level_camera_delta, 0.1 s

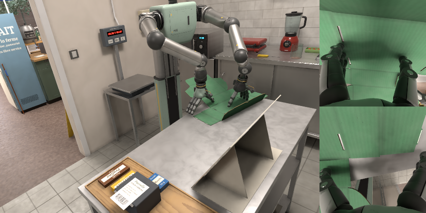R 200 641 1223, 1 100 -1, -82 0 -57, 126, tips 0 -103 125, 23 102 129, 0 103 129, -23 102 129. L 440 636 1271, -9 98 19, -82 3 -56, 126, tips 0 76 145, 23 -74 147, 0 -74 147, -23 -74 147. Base. Camera 1516, -5 44 90, 99 11 0

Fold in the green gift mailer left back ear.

R500502500500500500499t500500499i500500500m500500500r500500500 L498508501499501504500t500497501i500521506m500500500r500500500 B500500500
